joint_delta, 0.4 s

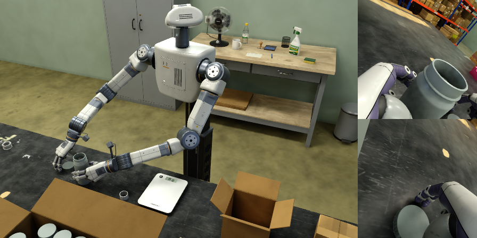R joints 33 37 -40 80 -154 57 -142, 639 -305 966, 0 0 -100, 99 -14 0, 86, tips 15 -4 124, 24 97 126, 7 97 125, -10 40 66, -21 39 60. L joints 35 -2 -41 55 69 -19 25, 654 -151 1028, 4 -92 -39, -100 -4 0, 86, tips 15 3 124, 24 -97 125, 6 -97 125, -10 -40 66, -21 -39 60. Torso joints 911. Base. Camera 1301 930 2036, -67 -52 -53, -60 80 -1

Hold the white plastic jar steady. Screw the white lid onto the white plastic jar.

R500500500500500500500488t500507500i500495500m500494500r500500500l500500500 L500500500500499500501487t500493500i500505500m500506500r500500499l500500500 B500500500
